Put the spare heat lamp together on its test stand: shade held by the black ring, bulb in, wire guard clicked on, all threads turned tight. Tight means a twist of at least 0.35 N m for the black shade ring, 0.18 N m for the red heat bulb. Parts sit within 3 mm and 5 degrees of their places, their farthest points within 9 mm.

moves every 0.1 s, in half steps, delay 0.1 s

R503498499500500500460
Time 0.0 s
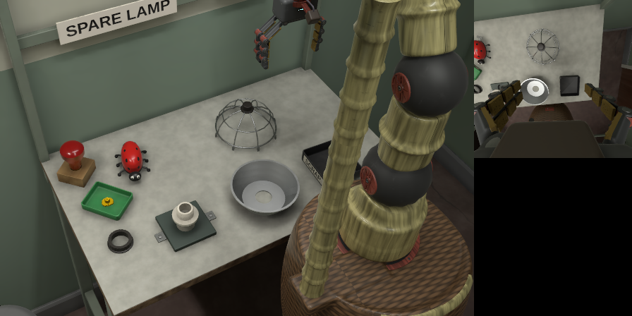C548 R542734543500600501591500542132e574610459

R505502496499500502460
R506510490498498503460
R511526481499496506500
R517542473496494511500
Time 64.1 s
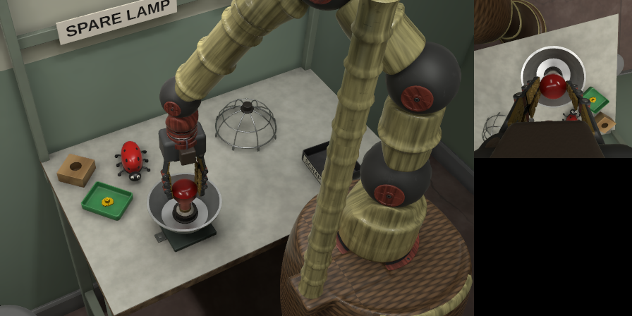C548 R481775473500600500401500488058e541623450

R504498500500612500500
R506498501500612500500
R506498501500614500500
R506498501501614498500
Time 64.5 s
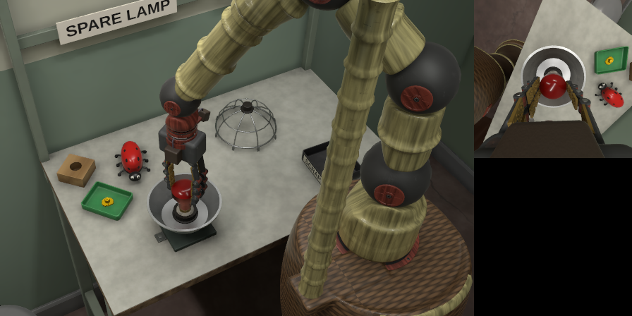C548 R481775473499600500424500565058e541623450

R506498501501612498500
R506498501501612498500
R505498499501612498500
R505496499501612498500
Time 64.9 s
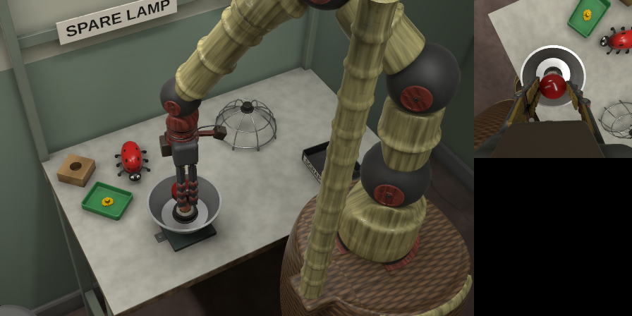C548 R481775473499600500498500600058e541623450

R505496499501612498500
R505496499501612498500
R505496499501612498500
R505496499501612498500
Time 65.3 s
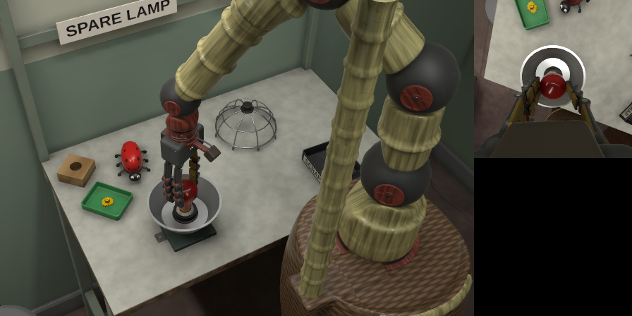C548 R481775473499600499572501569058e541623450

R505496499501612498500
R505496499501612498500
R504496500501612498500
R504496500501612498500
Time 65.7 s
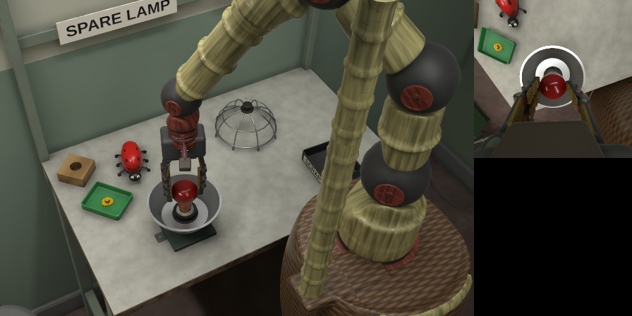C548 R481775473499600499600501494058e541623450

R504496500501612498500
R504496500501612498500
R504496500501610498500
R504496500499606497510
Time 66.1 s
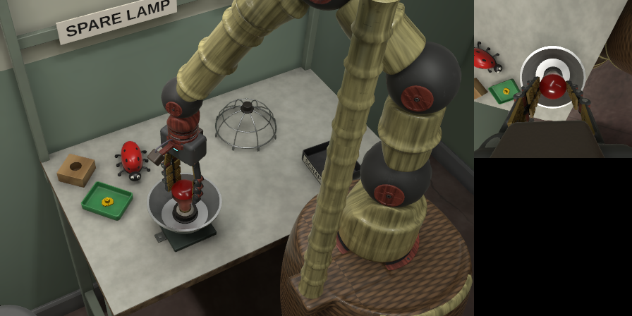C548 R481775473499600500563501422058e541623450

R504496500499578497500
R504496500499548497500
R504496500499532497500
R503496499500530500500
